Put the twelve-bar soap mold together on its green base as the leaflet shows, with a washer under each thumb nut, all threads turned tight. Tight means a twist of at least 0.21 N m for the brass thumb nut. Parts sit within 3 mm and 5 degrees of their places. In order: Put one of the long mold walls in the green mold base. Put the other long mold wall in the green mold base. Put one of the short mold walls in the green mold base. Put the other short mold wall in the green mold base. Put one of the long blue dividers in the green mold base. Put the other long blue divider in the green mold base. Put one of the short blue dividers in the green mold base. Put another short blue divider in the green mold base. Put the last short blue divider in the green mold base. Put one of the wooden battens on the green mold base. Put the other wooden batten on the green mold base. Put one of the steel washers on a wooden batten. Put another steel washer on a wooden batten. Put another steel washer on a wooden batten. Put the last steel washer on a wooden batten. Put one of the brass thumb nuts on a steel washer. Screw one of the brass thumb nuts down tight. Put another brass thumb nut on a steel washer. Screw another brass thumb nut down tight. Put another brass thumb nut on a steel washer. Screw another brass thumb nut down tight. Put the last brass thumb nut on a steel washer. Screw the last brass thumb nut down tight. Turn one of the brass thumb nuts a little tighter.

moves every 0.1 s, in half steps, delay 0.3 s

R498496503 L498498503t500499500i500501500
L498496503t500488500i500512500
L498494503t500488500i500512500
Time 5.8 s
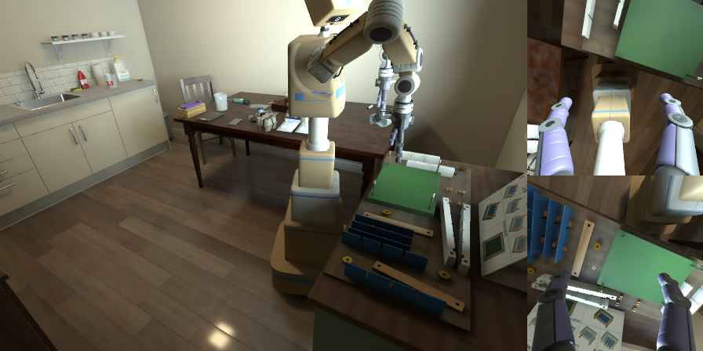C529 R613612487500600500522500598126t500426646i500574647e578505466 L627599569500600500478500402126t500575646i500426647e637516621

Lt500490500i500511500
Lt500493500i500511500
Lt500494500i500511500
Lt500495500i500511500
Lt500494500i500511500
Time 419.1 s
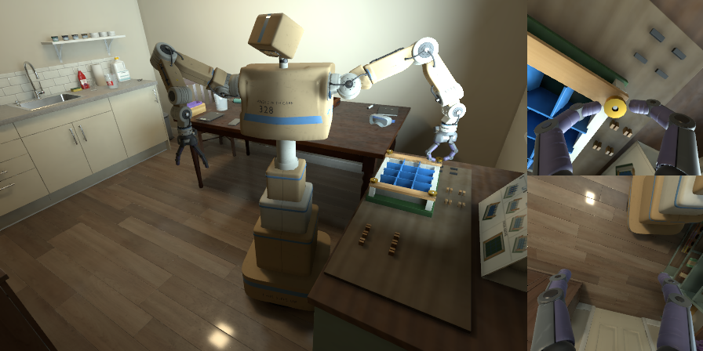C529 R410639535500600500596500471126t500426646i500574647e392530570 L687651533500600500596500529036t500526630i500474630e651538551

L499496502500378500500
L499496502500380500500
L499496502500380500500
L499498502500380500500
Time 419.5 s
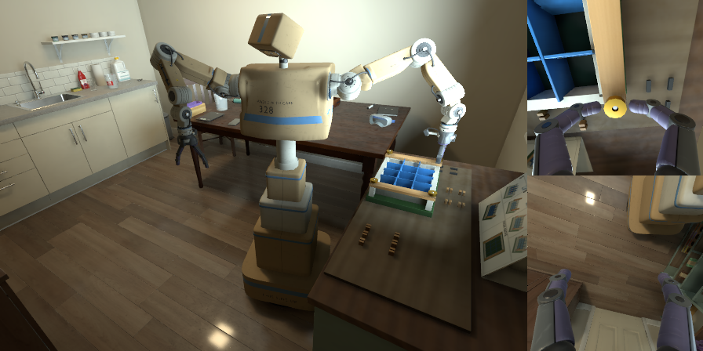C529 R410639535500600500596500471126t500426646i500574647e392530570 L687651533500600500540500592036t500526630i500474630e652540556

L499498502499380502500
L498498503499378502500
L499496504500380500500
L499496502500388500500
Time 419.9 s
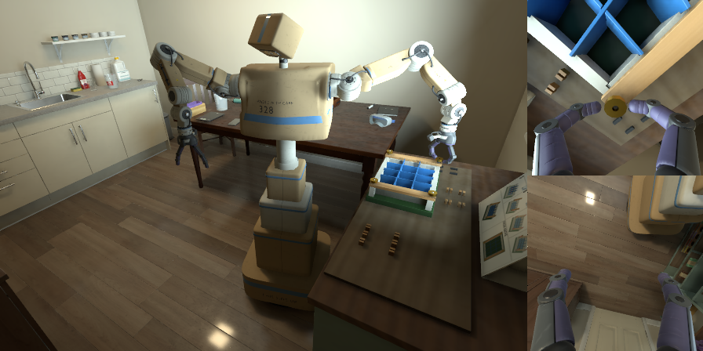C529 R410639535500600500596500471126t500426646i500574647e392530570 L687651533500600499454501589036t500526630i500474630e654545562

L499496502500430500500
L499498502500472500500
hold
hold
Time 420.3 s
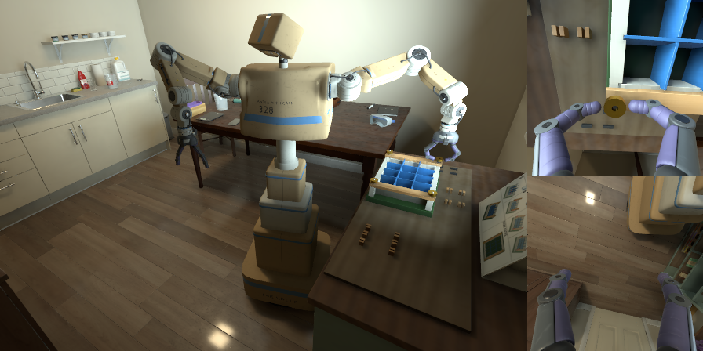C529 R410639535500600500596500471126t500426646i500574647e392530570 L687651533500600499406500535036t500526630i500474630e654549565

Lt500495500i500505500
hold
Lt500496500i500505500
Lt500501500i500505500
Lt500501499i500503499
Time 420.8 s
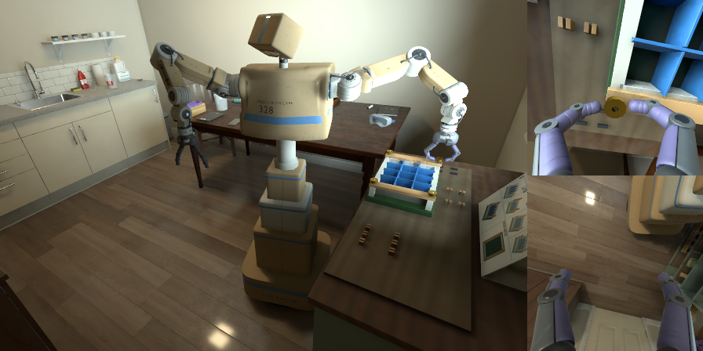C529 R410639535500600500596500471126t500426646i500574647e392530570 L687651533500600499406500533031t500524630i500476630e654549565

Lt500495497i500510495
L498496503t500490495i500517491
Lt500489495i500518490
L498496503500508500500t500488495i500520490
L498496503500548500500
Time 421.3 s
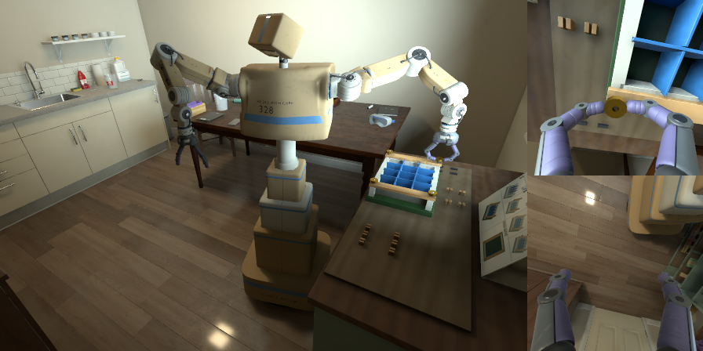C529 R410639535500600500596500471126t500426646i500574647e392530570 L687651533500600499406500533024t500521629i500480630e654549565

L498496503500594500500
L498496503500618500500t500488494
L498496503500622500500
L498496503498622499500
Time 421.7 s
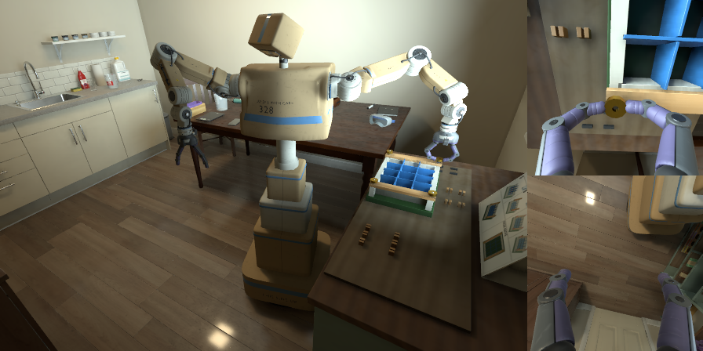C529 R410639535500600500596500471126t500426646i500574647e392530570 L687651533500600500422500563023t500521629i500481630e654547563

L499496502498620499500
L499496502500622500500
L499496502500620500500
L499496502498620499500
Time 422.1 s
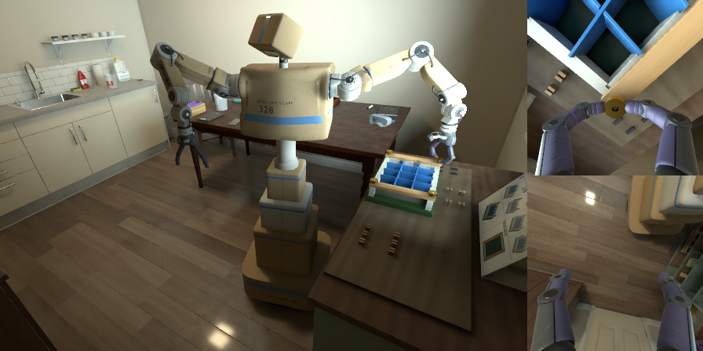C529 R410639535500600500596500471126t500426646i500574647e392530570 L687651533500600500499500600023t500520629i500481630e653542559

L501496503498622499500
L501496503500622500500
L501496503500620500500
L499496502498624499500
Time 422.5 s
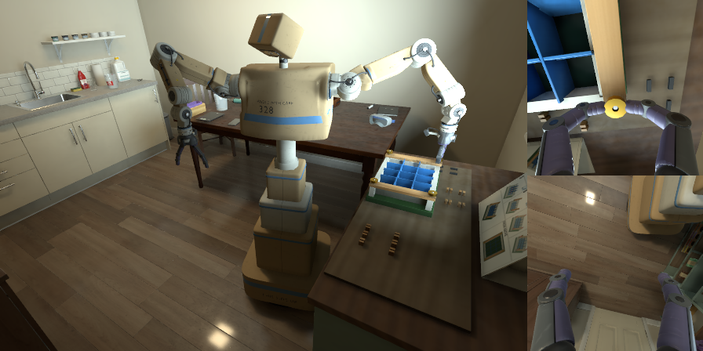C529 R410639535500600500596500471126t500426646i500574647e392530570 L687651533500600500577500564023t500520629i500481630e652539553

L499496502498622499500
L499496502500620500500
L499496502500620500500
L499496502498620499500
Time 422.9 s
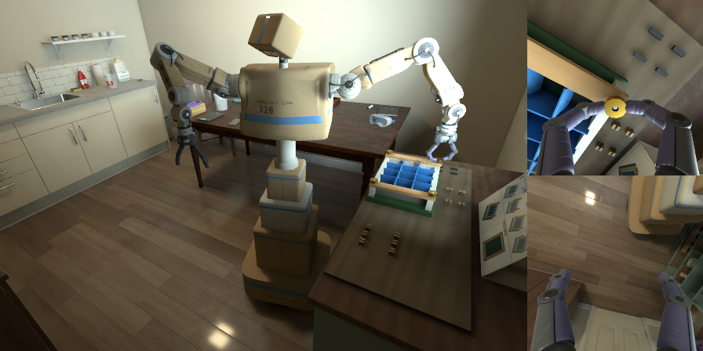C529 R410639535500600500596500471126t500426646i500574647e392530570 L687651533500600500598500481023t500520629i500481630e651537547

L499496502498620499500
L499496502500620500500
L499496502500622500500e496502478
L499496502500620500500
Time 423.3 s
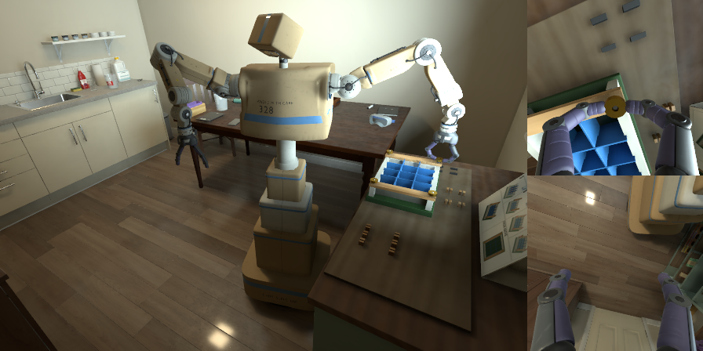C529 R410639535500600500596500471126t500426646i500574647e392530570 L687651533500600500549500413023t500520629i500481630e649536541

L499496502498622499500
L499496502498620499500
L499496502500620500500
L499496502500622500500
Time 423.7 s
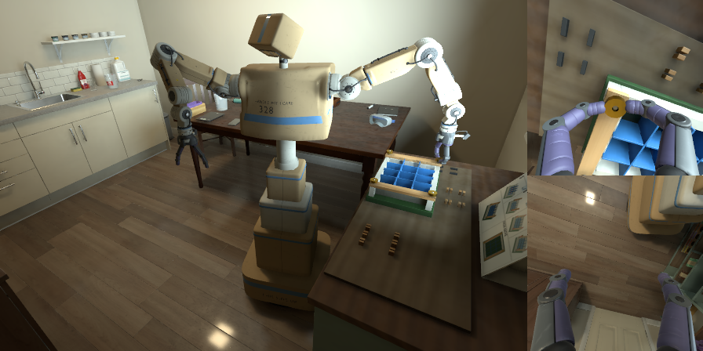C529 R410639535500600500596500471126t500426646i500574647e392530570 L687651533500600500462500408023t500520629i500481630e648537535

L499496502500620500500
L499496502500620500500
L499496502500612500500
L499496502500570500500
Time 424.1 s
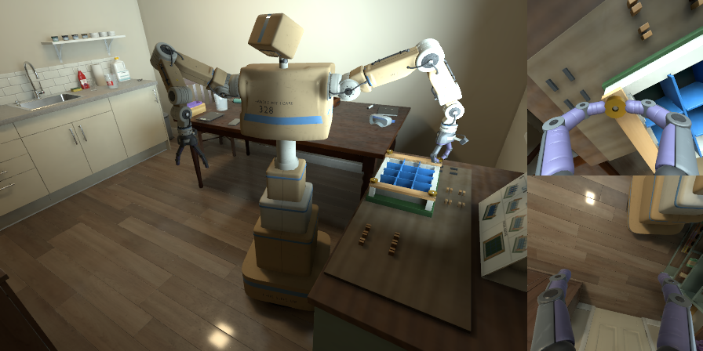C529 R410639535500600500596500471126t500426646i500574647e392530570 L687651533500600500405500470023t500520629i500481630e647539529

L498496503500526500500
hold
hold
hold
